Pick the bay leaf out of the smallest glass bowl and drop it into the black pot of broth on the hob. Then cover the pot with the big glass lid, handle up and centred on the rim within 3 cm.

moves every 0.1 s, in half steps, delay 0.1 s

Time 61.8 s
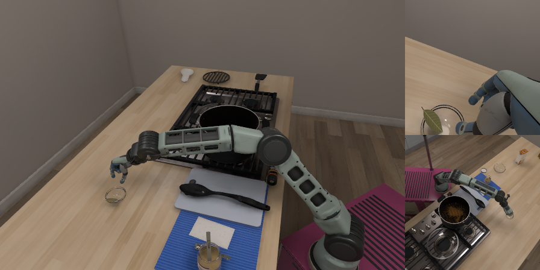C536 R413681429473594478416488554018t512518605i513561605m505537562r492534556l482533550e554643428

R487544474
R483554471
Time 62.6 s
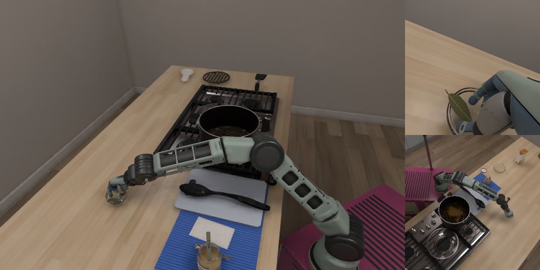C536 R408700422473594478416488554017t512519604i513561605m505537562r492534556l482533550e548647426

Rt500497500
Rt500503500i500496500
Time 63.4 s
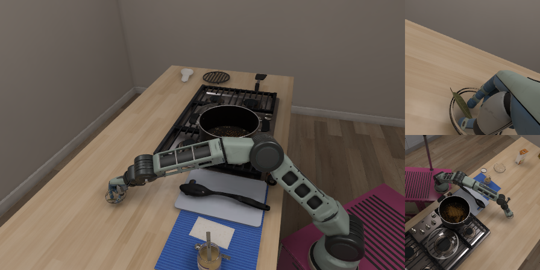C536 R408700422473594478416488554008t512525604i513554605m505537562r492534556l482533550e548647426

Rt500503500i501495500
Rt500503500i501494500
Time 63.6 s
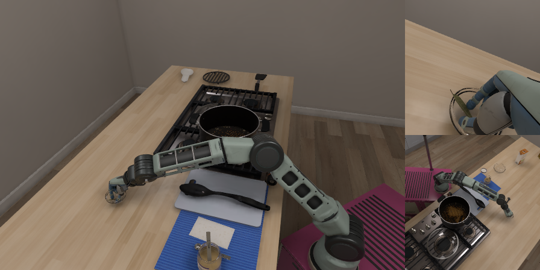C536 R408700422473594478416488554006t513526604i513552606m505537562r492534556l482533550e548647426

Rt500504500i501494500
Rt500504500i500495500
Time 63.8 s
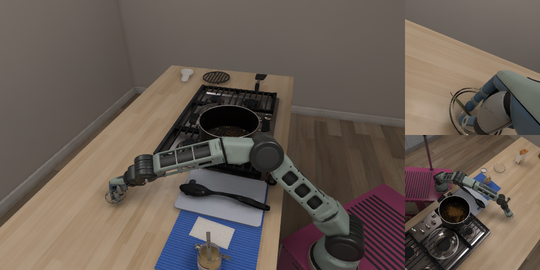C536 R408700422473594478416488554001t513528604i514548606m505537562r492534556l482533550e548647426

Rt500504500i500495499
Rt500504500
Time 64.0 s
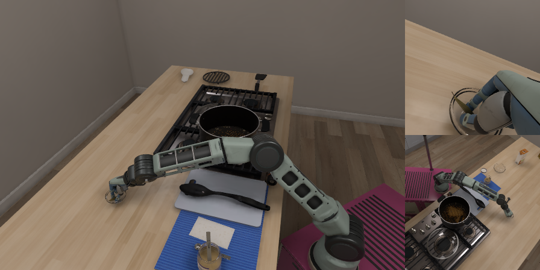C536 R408700422473594478416488554000t513531604i514545606m505537562r492534556l482533550e548647426

Rt500504500
Rt500501499
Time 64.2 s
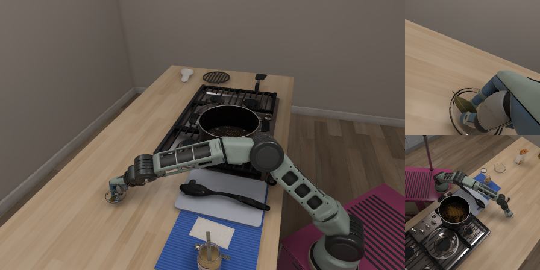C536 R408700422473594478416488554000t513532604i514543605m505537562r492534556l482533550e548647426

Rt501503499i501495499m500500498r500500498l501500498
Rm500500497
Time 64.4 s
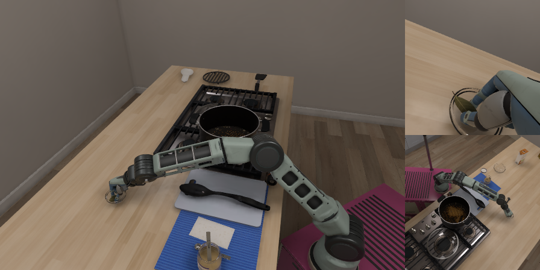C536 R408700422473594478416488554000t513532604i514544605m505537562r492534556l482533550e548647426

Rt500504499r500500497
Ri501495498m500500497l500500498
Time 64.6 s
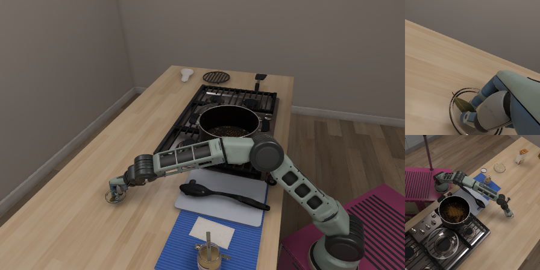C536 R408700422473594478416488554000t513532604i514543605m505537560r492534554l482533549e548647426

Rt500505499r500500498
hold
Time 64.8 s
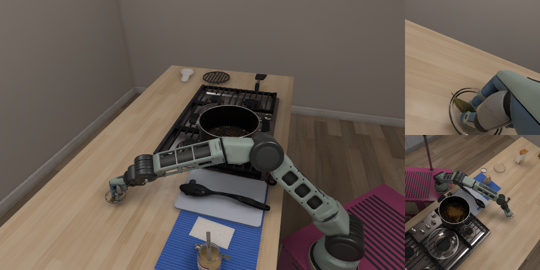C536 R408700422473594478416488554000t513532604i514542605m505537559r492534553l482533548e548647426

R503494499r500501498l500501499
R504486501e502496494
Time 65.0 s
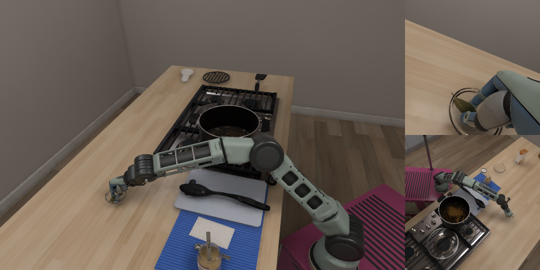C536 R408700422473594478416488554000t513532605i514542605m505537558r492534552l482533547e548647426

R506474502
R508460503
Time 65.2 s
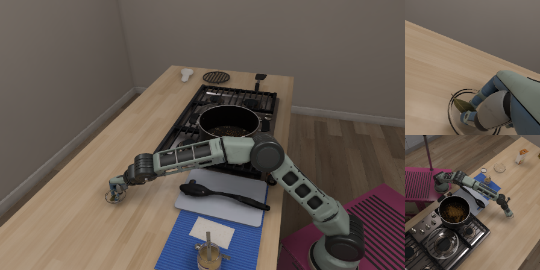C536 R408699422473594478416488554000t513533605i514542605m505537558r492534551l482534546e548647425

R511454505502500501500
R518448513504498508500
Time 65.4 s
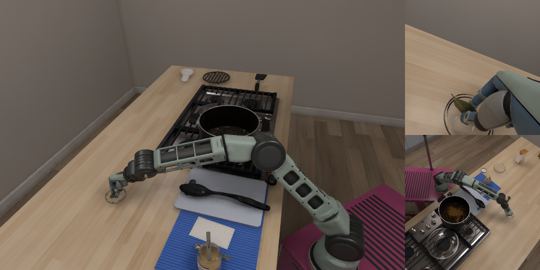C536 R408696422473594478416488554000t513533605i514542605m505537558r492534551l482534546e549646425

R527444521509496516500
R541444533511496520500
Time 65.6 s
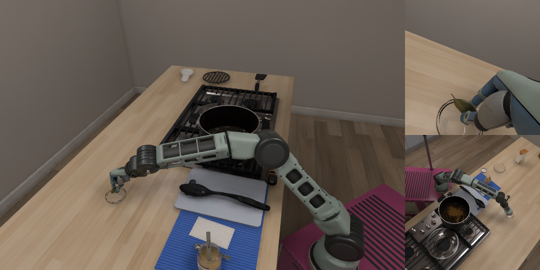C536 R411689425469593480417483553000t513533605i514542605m505537558r492534551l482534546e552644426

R554442545511494522500
R565440550513494524500
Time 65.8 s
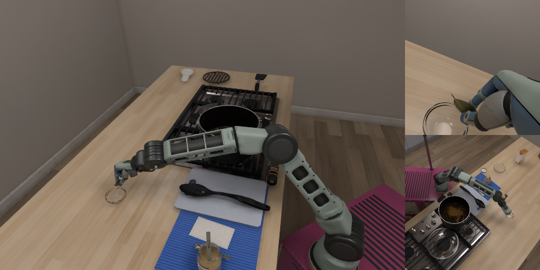C536 R414685427464592483417477551000t513533605i515542605m505537558r492534551l482534546e558639426

R571442549515494525500e583444485
R574440548515494525500
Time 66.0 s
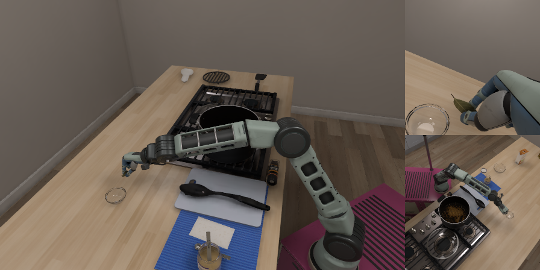C536 R422677434454588487419464547000t513533605i515542605m505537558r492534551l482534546e567633427

R575442547513496524500
R576442545514496522500
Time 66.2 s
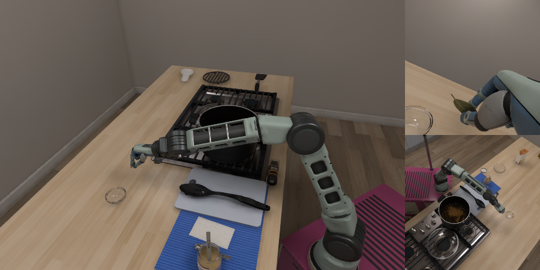C536 R429670440446584491422455543000t513533605i515542605m505537558r492534551l482534546e576627424

R579442540514496519500
R581446541513498516500t501505498i500496499
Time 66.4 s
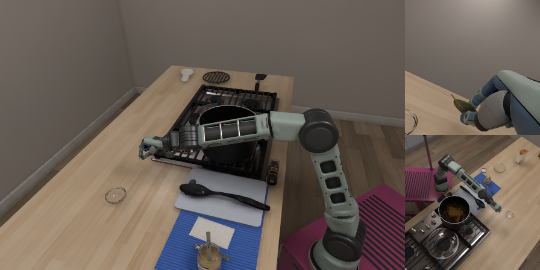C536 R435666444441581494425448540000t513533605i515542605m505537558r492534551l482534546e585622421

R581448541514498515500
R582450540514498512500
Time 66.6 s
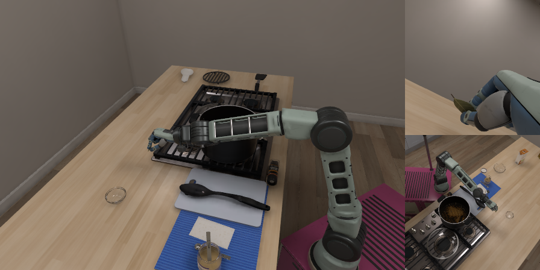C536 R444660449436577497428441536000t513533605i514543605m505537558r492534551l482534546e593619417

R584452541514500512500
R586454537513500509500
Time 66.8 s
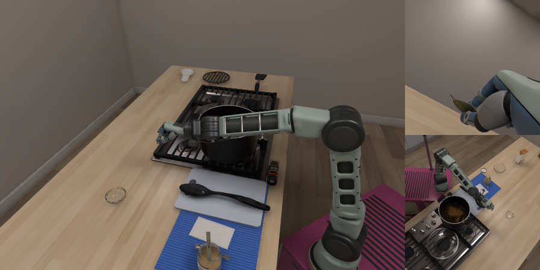C536 R455653455432573502431435532000t513533604i514543605m505537558r492534551l482534546e600616414

R587456536513498506500
R589460540511498505500
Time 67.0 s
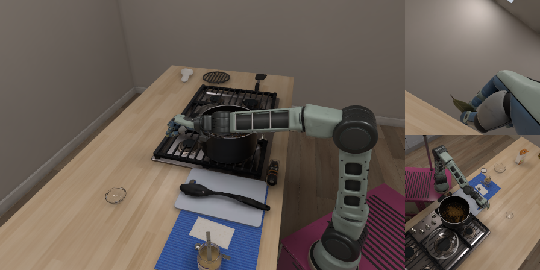C536 R464648459429570505433431528000t513533604i514542605m505537558r492534551l482534546e607614410

R589466540512500504500
R592470539512500501500
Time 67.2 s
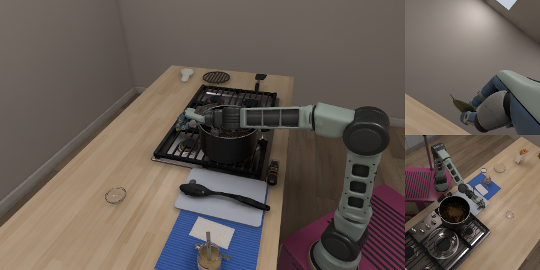C536 R473644463428569508435429525000t513533604i514542605m505537558r492534551l482534546e613613407

R592474539511500498500
R593482542511500495500
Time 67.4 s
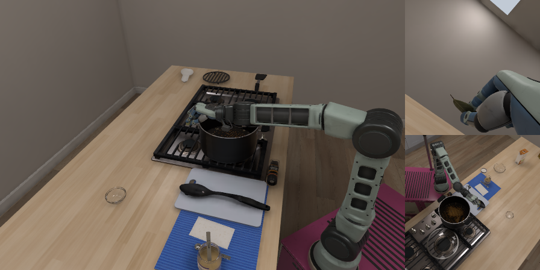C536 R481642467428568510435428522000t513533604i514542605m505537558r492534551l482534546e619612402

R593488542513500492500e528498463
R591498544512500489500
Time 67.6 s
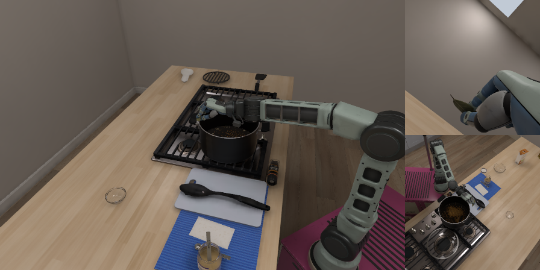C536 R493640473429569514433428518000t513533604i514542605m505537558r492534551l482534546e623612399

R592506546509500487500
R587516546509500484500
